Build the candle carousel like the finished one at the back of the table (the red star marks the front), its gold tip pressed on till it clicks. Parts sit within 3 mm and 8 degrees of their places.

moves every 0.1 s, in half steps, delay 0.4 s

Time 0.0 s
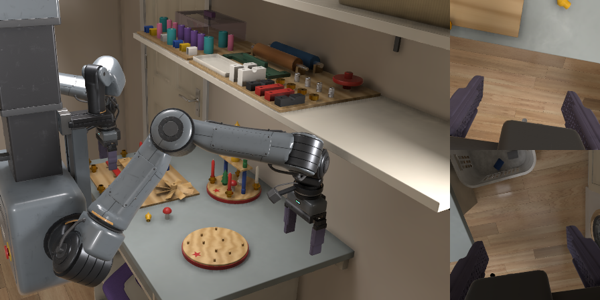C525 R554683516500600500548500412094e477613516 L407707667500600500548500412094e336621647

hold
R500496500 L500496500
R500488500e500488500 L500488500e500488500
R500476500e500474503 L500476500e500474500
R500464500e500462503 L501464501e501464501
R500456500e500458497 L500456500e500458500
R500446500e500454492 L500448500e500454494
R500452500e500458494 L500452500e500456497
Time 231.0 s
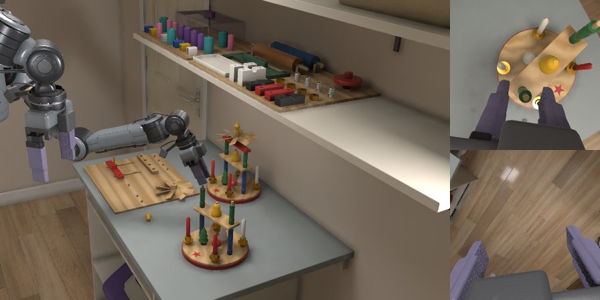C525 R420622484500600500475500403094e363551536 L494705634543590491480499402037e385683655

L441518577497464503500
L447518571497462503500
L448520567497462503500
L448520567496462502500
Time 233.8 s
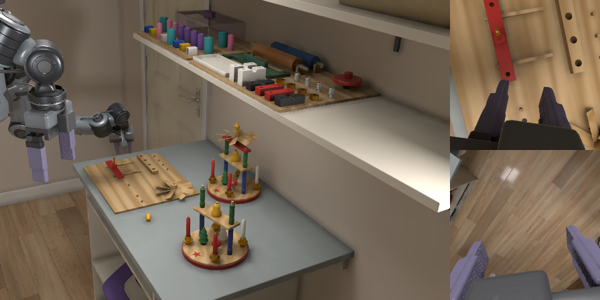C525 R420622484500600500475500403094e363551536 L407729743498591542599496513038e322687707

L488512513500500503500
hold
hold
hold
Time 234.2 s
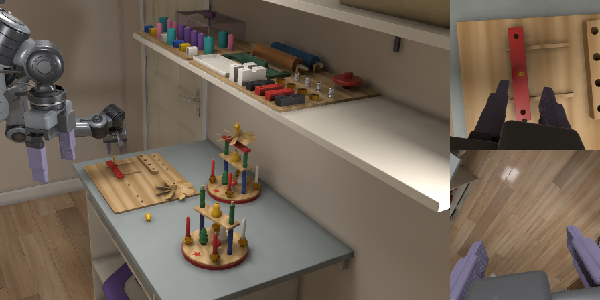C525 R420622484500600500476500403094e363551536 L396736756490590542597499524038e320689702

L497516506
L495534511
L493550513
L495558517
L496556516
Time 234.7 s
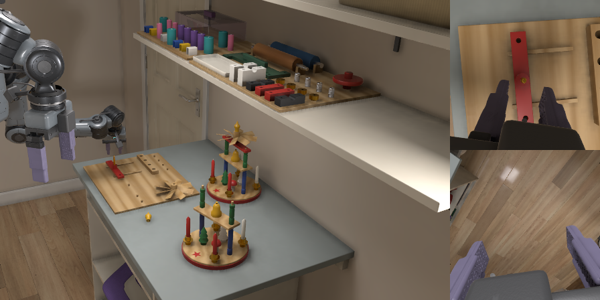C525 R419622484500600500475500403094e363551536 L395737757490590542597500523038e320689701

L496548513
L497536509
L499526504
L500514503
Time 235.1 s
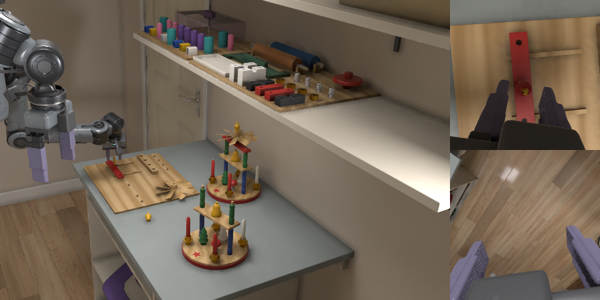C525 R419622484500600500476500403094e363551536 L394747760490590542597500523038e323693695

hold
hold
L500498500500500500479
hold
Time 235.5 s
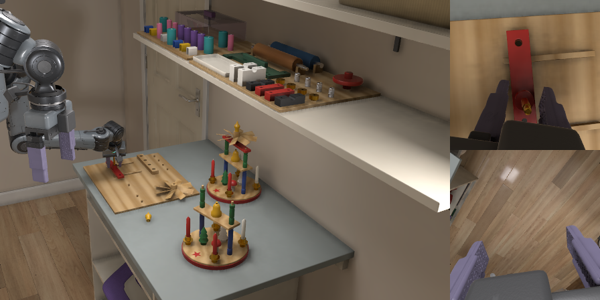C525 R419622484500600500476500403094e363551536 L393755762490590542597500523038e326695690

hold
hold
hold
hold
hold
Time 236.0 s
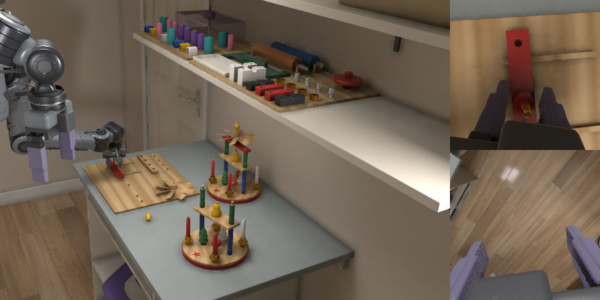C525 R419622484500600500476500403094e363551536 L393756762490590542597500523038e327695690

hold
Le507502493
Le521508484
Le532510478
Le536510476
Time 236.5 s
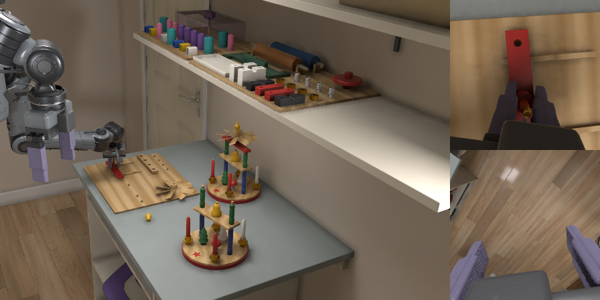C525 R419622484500600500475500403094e363551536 L393756762490590542597500523021e327695690

Le540508472
Le546506469
Le553506465
Le557504463
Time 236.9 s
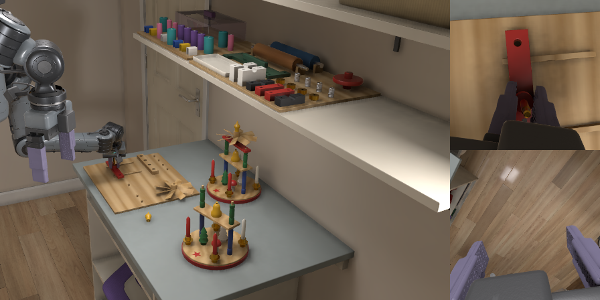C525 R419622484500600500475500403094e363551536 L393756762490590542597500523021e331696687

Le560500460
L500500503e564496459
Le567492459
Le570486458
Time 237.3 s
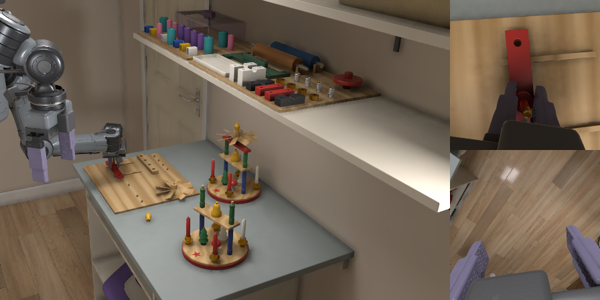C525 R419622484500600500475500403094e363551536 L393756762490590542597500523021e341698680

Le571482460
Le573476464
L496498502e595466458
Le583464468
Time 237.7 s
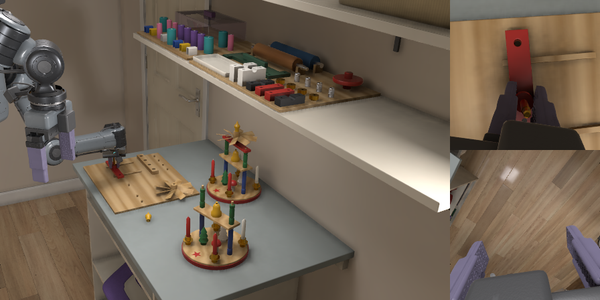C525 R419622484500600500476500403094e363551536 L393756762490590542597500523021e355697671

L497500500e572462480
Le572456485
Le572452491
Le569448497
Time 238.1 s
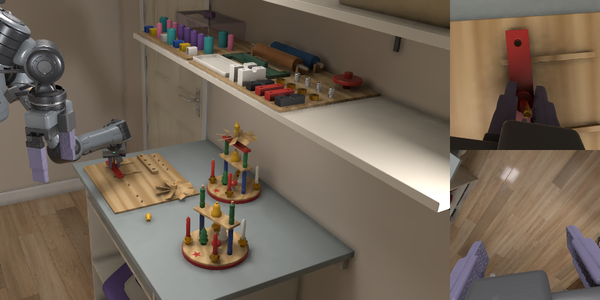C525 R420622484500600500475500403094e363551536 L393756762490590542597500523021e371692663

Le567444502
Le563440510
L500492500e551446510
L499476499e533464503
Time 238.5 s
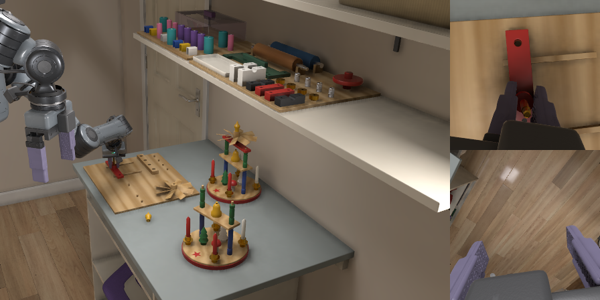C525 R420622484500600500475500403094e363551536 L393756762490590542597500523021e387682660

L500456497
L508436491500502500500
L518426481499506499500
L529428467499512499500
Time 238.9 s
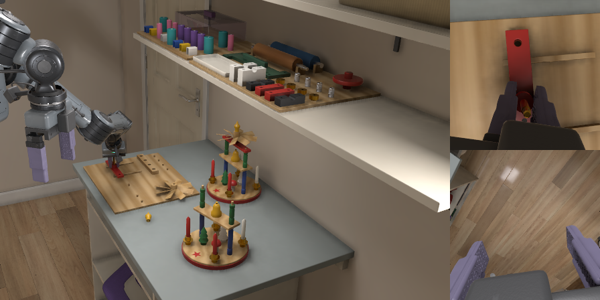C525 R420622484500600500476500403094e363551536 L393755762490590542597500523021e400670661

L541436451499520499500
L553446438496528499500
L558456433494534500500e508466445
L553466438494536500500
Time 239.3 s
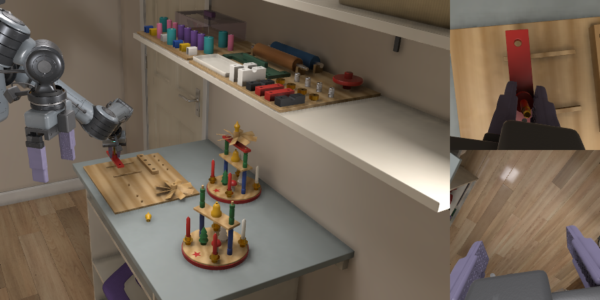C525 R420622484500600500475500403094e363551536 L396740759492590542598499520021e405665658

L549476442494536500500
L547480445494536503500
L547482445494538503500
L545484446494538500500
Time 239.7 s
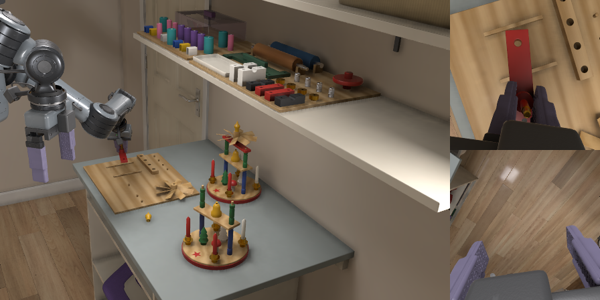C525 R419622484500600500475500403094e363551536 L406730747501592540600499500021e407658645

L542486446494536500500e501476470
L544486445496536502500e503470470
L544486445496538502500e501474470
L544486445496538502500
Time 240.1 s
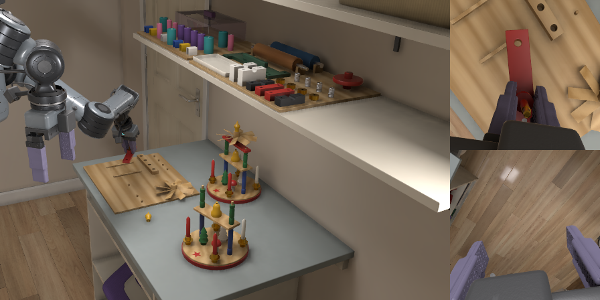C525 R420622484500600500476500403094e363551536 L418724733512593534595500468021e406654636

L545484446497538500500e499476477
L545484446497536500500e506460479
L544484445497536500500e508452480
L544484445497538500500e509448484
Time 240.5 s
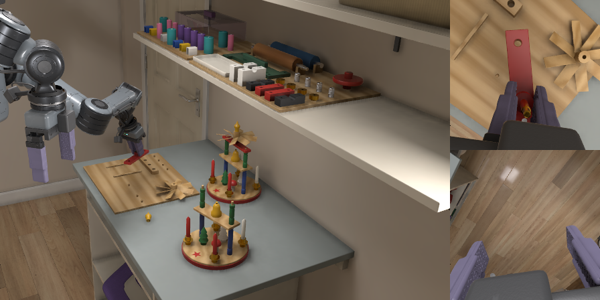C525 R419622484500600500476500403094e363551536 L427721721520594527582499443021e406649630

L542486444497538500500e511442488
L542484444497538500500e508448488
L544484445497538500500e508446488
L542484444499536501500e504454493
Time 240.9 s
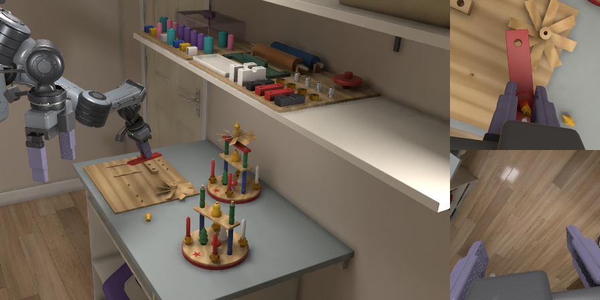C525 R420622484500600500476500403094e363551536 L437717708526595518562498422021e407641625

L544482445497536500500e501466490
L542484444499538499500e501464496
L541484445499538499500e501466493
L542484444499538499500e500476494
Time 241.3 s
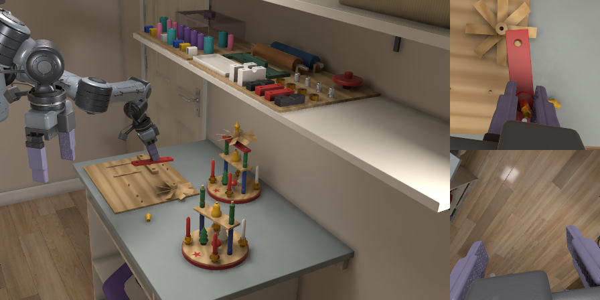C525 R419622484500600500475500403094e363551536 L447714696530595508537496407021e409629622

L542484444499538499500e503468497
L542484444499536499500e503470500
L542484446500536497500e500482500
L541484445498538496500e501492499
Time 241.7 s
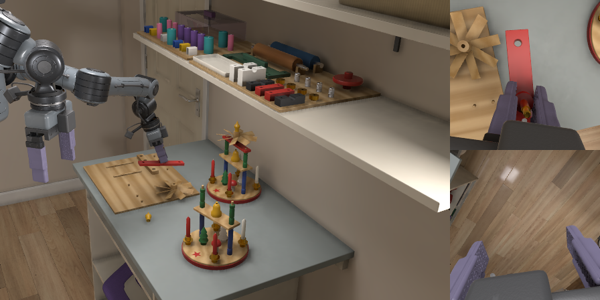C525 R419622484500600500475500403094e363551536 L457710683531595498508495400021e409621621

L542484444498538496500e503494500
L541484445498536496500e506480508
L541484445500536494500e507474510
L544480445500538494500e504496507
